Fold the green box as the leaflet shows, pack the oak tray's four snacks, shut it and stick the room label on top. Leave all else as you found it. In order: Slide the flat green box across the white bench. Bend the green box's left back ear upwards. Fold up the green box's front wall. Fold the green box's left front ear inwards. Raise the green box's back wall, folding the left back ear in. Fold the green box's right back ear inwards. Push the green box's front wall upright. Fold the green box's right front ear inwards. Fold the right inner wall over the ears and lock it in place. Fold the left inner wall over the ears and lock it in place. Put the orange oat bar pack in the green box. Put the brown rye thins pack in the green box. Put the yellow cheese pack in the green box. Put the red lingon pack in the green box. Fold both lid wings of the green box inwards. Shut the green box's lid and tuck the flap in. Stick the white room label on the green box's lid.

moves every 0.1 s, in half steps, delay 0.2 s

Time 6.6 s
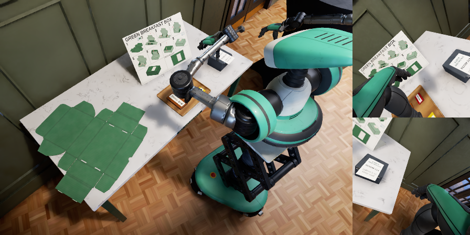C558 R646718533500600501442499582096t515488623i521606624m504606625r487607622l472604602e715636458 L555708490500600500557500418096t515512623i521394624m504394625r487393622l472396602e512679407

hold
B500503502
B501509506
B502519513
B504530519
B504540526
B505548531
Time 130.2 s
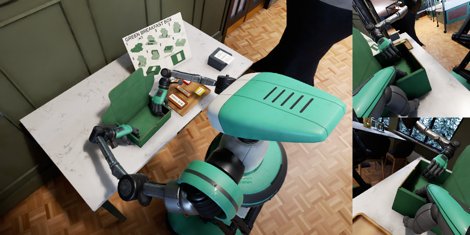C558 R491765431517594469443483419026t515526624i521567626m504567625r487567621l471569609e568712436 L454766385534594492434518427026t515473624i521433626m504433625r487433621l471431609e468710309

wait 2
R512496497t500494500i500506500m500506500r501505500l501506500 L507494491t500502500i500498499m500498500r500497500l501498500
R514460495t500489500i500512500m500511500r501511500l502511500 L509460491
R511430493t500487500i500513500m500512500r500512500l502511500 L509428493l501498500
R507408493m500508500r500508500l501508500 L510408495i500499500
R509406493l500505500 L509406491e482474480
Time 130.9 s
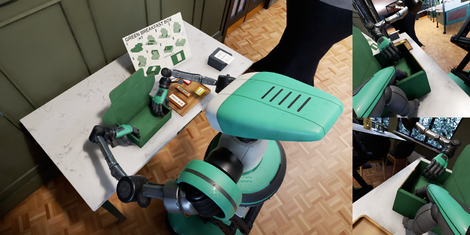C558 R492761430520592467443484420041t515519624i521575626m504575625r488576622l472577609e571711438 L455762384537592488435517426029t515475624i521431625m504431625r487430621l472429609e466710306

R510412499 L505412489500498498500
R517432534506504503500l500501500e525470526 L488436483503488506500
R527452570513506507500e535468531 L471460473505478512500
R537466593517508510500 L462476464508472517500
R545478592519508512500 L462478460510470519500
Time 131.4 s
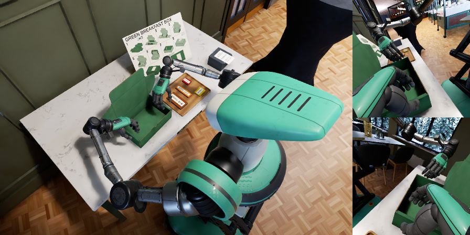C558 R496740434519593469441486420053t515512624i521581626m504581625r488581621l472584609e577705444 L455741381536593490439516423030t515475624i521430625m504431625r487430621l472428609e463705296

R551490593521510514500 L460476460512468519500
R557504591523510514500 L460478460512468519500
R561520586521510512500 L460480462510470519500
R562536580521510512500 L460480462510470519500
R561554568519508510500 L460480462510470519500
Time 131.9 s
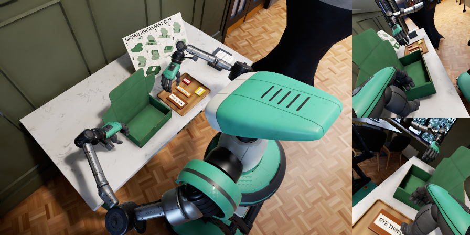C558 R507737457506599486436493423053t515512624i521581626m504581625r488581621l472584609e592701448 L444736372520598507459515410030t515475624i521430625m504431625r487430621l472428609e464703276

R558560557517508508500 L464480463510472519500
R538542535511504505500 L478486476505482514500
R515518515
L498502500500498500500
hold
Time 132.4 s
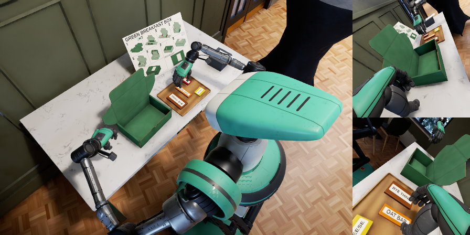C558 R520748472498600499432498427053t515512624i521581626m504581625r488581621l472584609e603701448 L435731364504599517477517404030t515475624i521430625m504431625r487430621l472428609e467699263

hold
hold
hold
R502500498 L502498498
R502500498 L504498498
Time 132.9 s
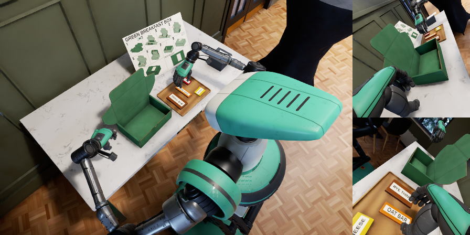C558 R520748472499600499432498427053t515512624i521581626m504581625r488581621l472584609e603701448 L435731365504598517477517404030t515475624i521430625m504431625r487430621l472428609e467700263

hold
R502498498
L500500500
hold
R500506500e502494502
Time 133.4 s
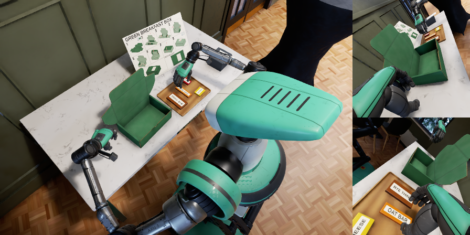C558 R520748471499600499432498426053t515512624i521581626m504581625r488581621l472584609e604701448 L436731364504599517477517404030t515475624i521430625m504431625r487430621l472428609e467699262

R500528500
R500552500
R500568500
R502564500
R500546500
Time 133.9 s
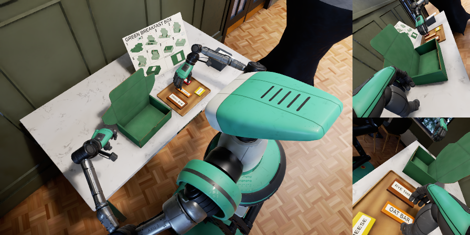C558 R520755472499600499432498427053t515512624i521581626m504581625r488581621l472584609e602703447 L435731364504599517477517404030t515475624i521430625m504431625r487430621l472428609e467699263

R502528500
R500518500
R500518498
R500518498
R500518500
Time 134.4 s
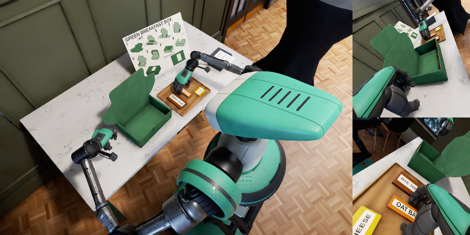C558 R520764472499600499432498427053t515512624i521581626m504581625r488581621l472584609e601705445 L436731364504599517477517404030t515475624i521430625m504431625r487430621l472428609e467699263

Rt500501500
hold
R502514500498498500500
Rt499501501m500501501
hold
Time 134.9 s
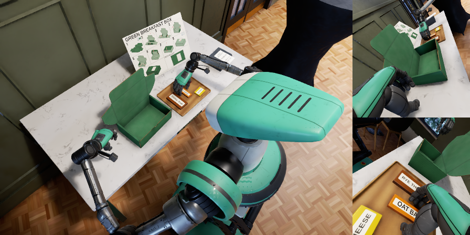C558 R520765472498600499432498427054t516512624i521581626m504580625r488581621l472584609e601706445 L436731364504598517477517404030t515475624i521430625m504431625r487430621l472428609e467699263

Rt499501501r500499500
R502510500t499505500i500495500m500495500r500495500l500496500
R502504500
R502500500i500495500m500494500r500495500l500496500
Rt500505500i500495500m500494500r500495500l500496500
Ri500494500m500494500r500495500l500496500
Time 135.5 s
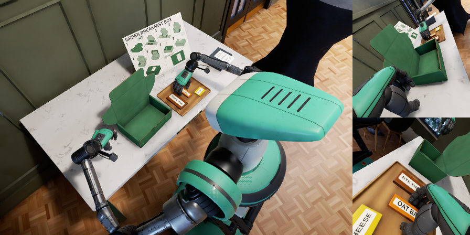C558 R520765472499600499433499426048t515514625i521577626m504577626r488577622l472580609e601706445 L436731364504598517477517404030t515475624i521430625m504431625r487430621l472428609e467699263

Rt500505500i500494500m500494500r500495500l500496500
Rt500505500i500494500m500494500r500495500l500496500
Rt500505500i500494500m500494500r500495500l500496500
Rt500506500i500494500m500494500r500495500l500496500
Rt500506500i500494500m500494500r500495500l500495500
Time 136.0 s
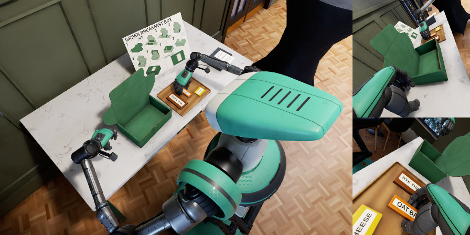C558 R520765472499600499433498426034t515519625i521568626m504568626r488569622l472574609e601706445 L435731364504598517477517404030t515475624i521430625m504431625r487430621l472428609e467699263

Rt500504499i500498499m500499499r500493500l500493500
Rt500509498i500497498m500499498l500491500
R500494500t500512497i500496498m500499498r500499500
R500482500t500512498r500499499
R500458500i500495499m500498500r500498499
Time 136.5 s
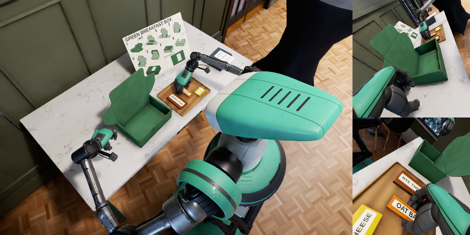C558 R520765472498600499433498426030t516519625i521565625m504565625r487563622l472564609e601706445 L435731364504599517477517404030t515475624i521430625m504431625r487430621l472428609e467699263

R500430500m500497500
R500432500r500498499
R500462502
R500492500
hold
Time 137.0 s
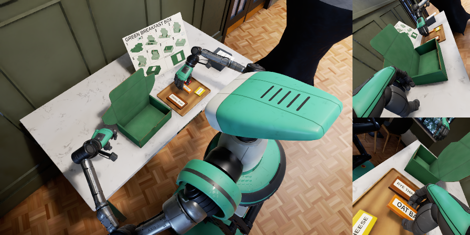C558 R520753472498600499433498426029t516521624i521565625m504565626r487563622l472562609e603702447 L436731364504599517477517404030t515475624i521430625m504431625r487430621l472428609e467699263

hold
hold
R498494496
R480466480
R462436460
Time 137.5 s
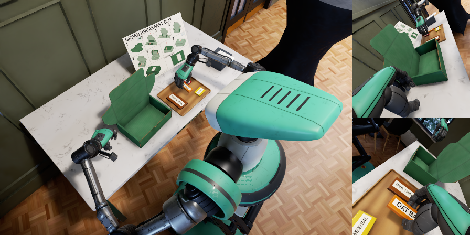C558 R520753471498600498433498426029t516521624i521565625m504565626r487563621l472562609e603702447 L436731364504599517477517404030t515475624i521430625m504431625r487430621l472428609e467699263

R446426443500498500500e481486508
R439434434500496500500
R434450426500496500500
R432464422500496500500
R430478418t498510498r501499500
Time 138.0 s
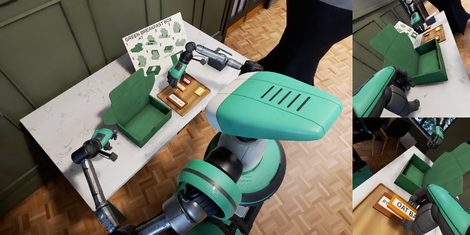C558 R507738458499600499434498425029t516521624i521565625m504565626r487563621l472562609e597700448 L435731364504599517477517404030t515475624i521430625m504431625r487430621l472428609e467699263

R428486417500496500500
R426498417
R424504419500498502500
R426514419500498502500
R428522423e438512478
